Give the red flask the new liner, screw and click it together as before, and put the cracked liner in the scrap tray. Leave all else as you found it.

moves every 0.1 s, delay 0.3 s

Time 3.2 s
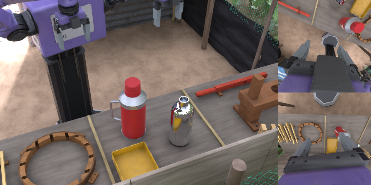C543 R439666498500600500584500555094e356626501 L527659525500600500416500445094e513625605

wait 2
R500501500e499497498 L500501500e502497501
Re499493496 Le504493503
Re498489494 Le507488504
Re498487492 Le508486505
Re498485492 Le509484505
Re498485492 Le508484504
Re498486493 L500499500e507485504
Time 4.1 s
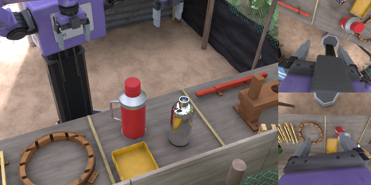C543 R439666498500600500584500555094e356623500 L527659525500600500416500445094e515622606

R500499500e499489495 Le506488503
Re499492497
hold
hold
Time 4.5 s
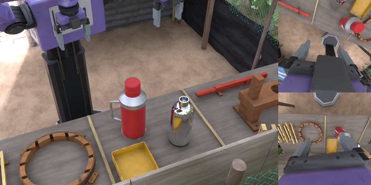C543 R439666498500600500584500555094e355618498 L527659525500600500416500445094e517617607

hold
hold
B500500497
B500500488
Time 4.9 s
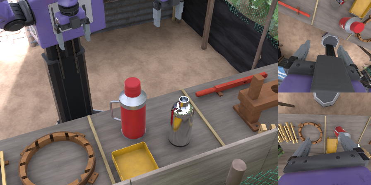C543 R439666498500600500584500555094e355617497 L527659525500600500416500445094e518616608

B500500473
R498500499 L498500499 B500500458
B500500445
B500500435
L498499499 B500500427
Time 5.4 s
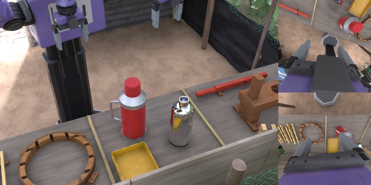C543 R434666497500600500586500551094e348617501 L523659519500600500414500449094e518616600

L499499499 B500500424
R499499501 B500500424
B500500427
B500500433
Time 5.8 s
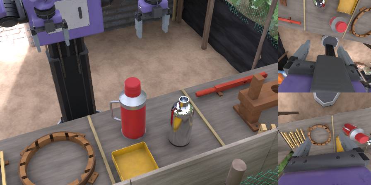C543 R413666492500600500594500533094e330617514 L505659498500600500406500467094e516616577

R500500501 L500500501 B500500442
B500500454
R502500501 B500500468
L502500501 B500500484
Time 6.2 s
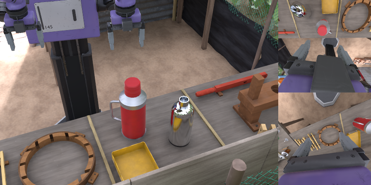C543 R391666493500600500599500513094e314617531 L482659479500600500401500487094e510616556

R503500500 L503500501
L503500501
hold
hold
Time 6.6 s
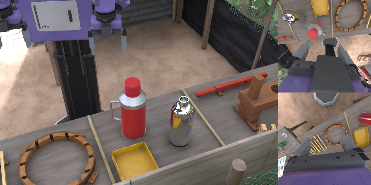C543 R383666495500600500600500505094e311617536 L472659474500600500400500495094e507616549

hold
L499500500
R503503500500502499500 L501503501500502500500
R507506500499505498500 L504507502500505500500
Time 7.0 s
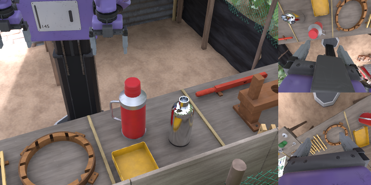C543 R384666495500600500600500505094e311617536 L473659474500600500400500495094e507616550

R514512500499510496500 L507514504500511500500
R519518500498514495500 L510520506500516500500
R524523500498518493500 L513525507500520500500
R528527500498520492500 L515529508500523500500
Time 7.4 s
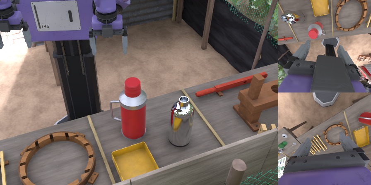C543 R385667495501600500600499502094e311618535 L474660474500600500400500498094e509617550

R530529500498522491500 L516531509500524500500
R531529500498523490500 L516531509500525500500e525526505
R531529500499523490500 L516532509500524500500
R530529501500523489500 L515531509500524500500
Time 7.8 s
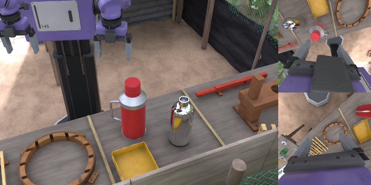C543 R392674494508600496598492483094e312621531 L478668476500600500402500520094e516623552

R530529500500522489500 L515532509500524500500
R530529500500522489500 L515531509500525500500
R530529500501522489500 L516532509500525500500
R530528501502522488500 L516531509500525500500
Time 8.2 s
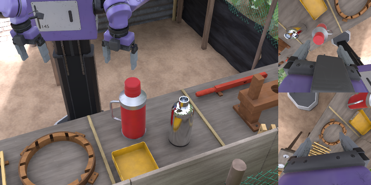C543 R402684494517598492589481459094e314625527 L483678479500600500411500545094e523631553

R530528500502522488500 L515530509500523500500
R530528500502522488500 L514527508500522500500
R530529500503521488500 L510522507500517499500
R530529500504521488460 L508515505500512500500
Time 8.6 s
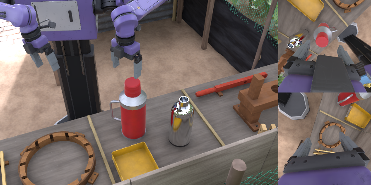C543 R412693494526596488574472439094e318628522 L488688482500600500427500568094e529639556

R530528500504521487460 L504509503500507500500
R530528500504521487460
R530529500505521487487
R530529500506520487500
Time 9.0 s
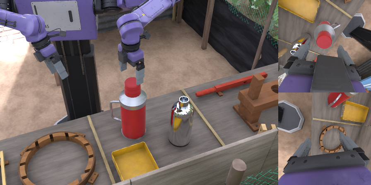C543 R422702494535592484553466422070e323633517 L491695484500600500441500580094e531643558

R530528499506520487500
R529528499506520487500
R529528500507519486500
R529528500507519486500
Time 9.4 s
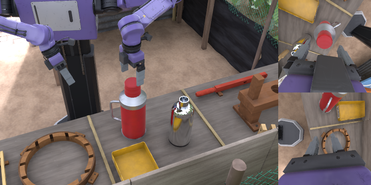C543 R431712494544588480529465411042e329638513 L492696484500600500442500582094e532643558

R530528500508519486500
R530528499508519486500
R530528499508518485500
R529528499509518485500
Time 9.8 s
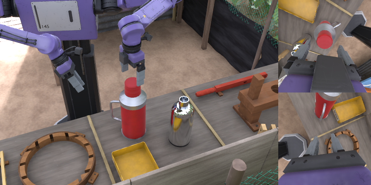C543 R442722494552582476501471404042e335646509 L492696484500600500442500582094e532643558

R529528499509518485500
R529528499509517485500
R528527499509516486500
R526524499509515486500
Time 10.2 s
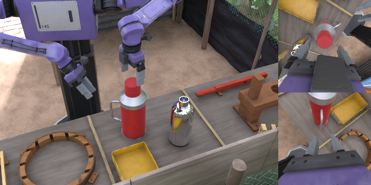C543 R451730494559576473481480404042e340659505 L492696484500600500442500582094e532643558

R520519499507512489500
R513514499505509492500
R507508499
hold
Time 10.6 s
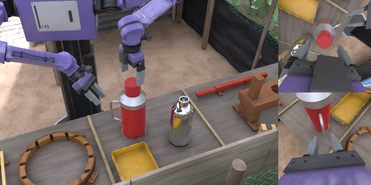C543 R460738494565570470463495407042e345674505 L492696484500600500442500582094e532643558

hold
hold
hold
R503503498 L500504500e501505498
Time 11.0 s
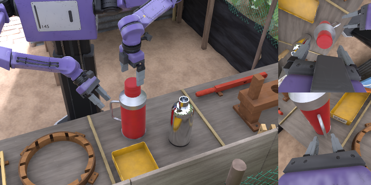C543 R462741493567567468457500410042e345678506 L492696484500600500442500582094e532643558

R507507496500499500500 L500510499
R515514492 L500521499
R521520489 L501530499
R523522488500499500500 L500533500
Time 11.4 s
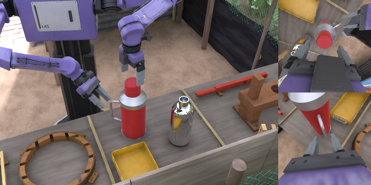C543 R463741493567567468457500410042e346679506 L492697484500600500442500582094e532644558

R521521490 L500530500
R516516493 L500523500
R511511495 L500516500
R506506497 L499510500
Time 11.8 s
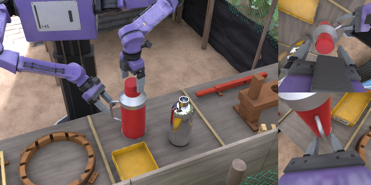C543 R470748489567567469458500409042e353683507 L492707484500600500442500582094e532647557

R504504498
R502502499
L500501500
hold
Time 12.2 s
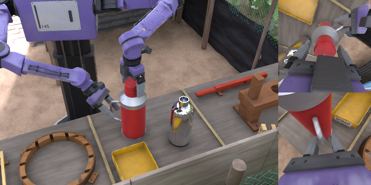C543 R473751488567567469458500409042e357685508 L492711484500600500442500582094e533648557

R500500500500500500460 L500500500500500500460
R500500500500500500460 L500500500500500500460
R500500500500500500478 L500499500500500500460
L500500500500500499490
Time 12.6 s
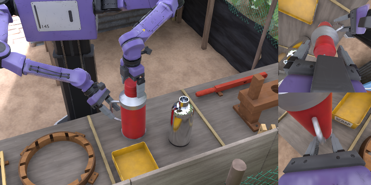C543 R473751488567567469458500409021e357685508 L492711484500600500442500582086e533649557

L500500500500500499490
L500500500500500500490
hold
hold
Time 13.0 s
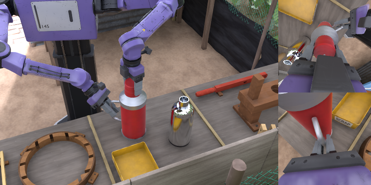C543 R473751488567567469458500409014e357685508 L492711484500600500442500582064e533649557

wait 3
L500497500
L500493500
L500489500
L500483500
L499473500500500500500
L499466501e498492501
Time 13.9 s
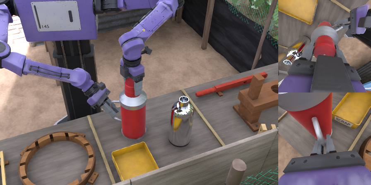C543 R473751488568567469459500409014e357685508 L492711484500600500442500582064e533648557

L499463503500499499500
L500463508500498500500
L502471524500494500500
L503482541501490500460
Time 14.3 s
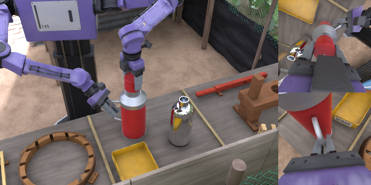C543 R473751488567567469458500409014e357685508 L492701484500600500442500581065e532646558

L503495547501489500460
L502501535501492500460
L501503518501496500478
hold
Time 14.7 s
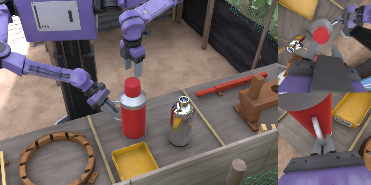C543 R473751488567567469458500409014e357685508 L493694494500600499435500576021e535647566

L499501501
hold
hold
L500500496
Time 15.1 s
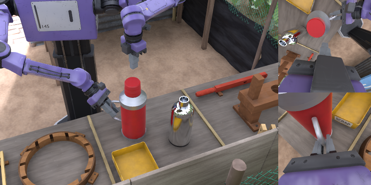C543 R473751488567567469458500409014e357685508 L493695498500600500433500574000e537649569

L499500490
L498500478
L497501467500500500540
L497502463500500500540
L497503468499500500540
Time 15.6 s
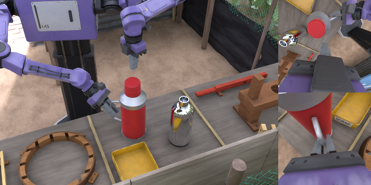C543 R473751488567567469458500409014e357685508 L493695496500600500433500574000e536648567

L498503478499500500540
L499502489499500500540
L499501495499500500524
hold
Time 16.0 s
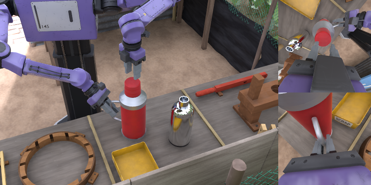C543 R473751488567567469458500409014e357685508 L492696485500600501433499574069e532643559

hold
hold
L500504500
L500510500
L500521500
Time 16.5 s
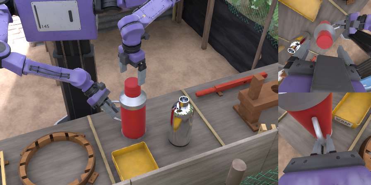C543 R473751488567567469458500409014e357685508 L492696484500600500433500574093e531642558

L499529500
L500532500
L500530500e503513497
L500523500
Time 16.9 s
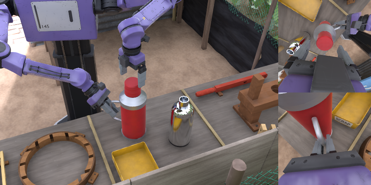C543 R473751488567567469458500409014e357685508 L492701484500600500433500574093e532644558

L500517501
L499510501
L499506501
hold
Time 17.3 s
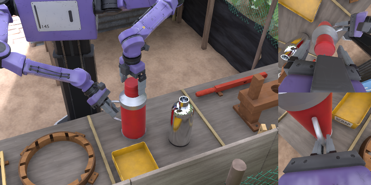C543 R473751488567567469458500409014e357685508 L492709484500600500433500574093e532647557

hold
hold
L500500500500500500460
L500500500500500500460
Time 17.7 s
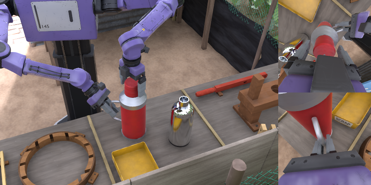C543 R473751488567567469458500409014e357685508 L492711484500600500433500574093e532648557

L500500500500500500460
L500500500500500500490
L500500500500500500490
L500500500500500500490
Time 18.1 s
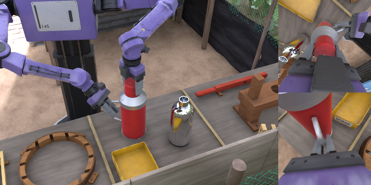C543 R473751488567567469458500409014e357685508 L492711484500600500433500574064e532648557

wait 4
L500497500
L500494500
L500490500
L499486500
L499478500
L499468500
L500454500
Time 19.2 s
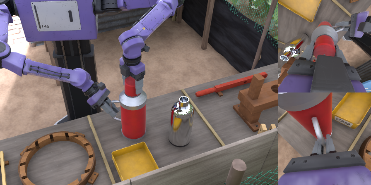C543 R473751488567567469458500409014e357685508 L492709484500600500433500574064e532647557

L500442501
L500432502e492477503
L500428503501501500500e490475503
L500426506501503500500e489474504
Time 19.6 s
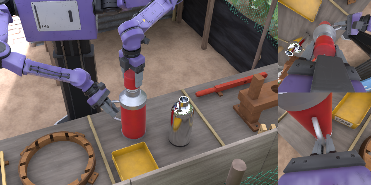C543 R473751488567567469458500409014e357685508 L492696484500600500433500574064e531642558

L501427510500504500500
L501428517500506500500
L502433525500508499500
L503447535500512499500
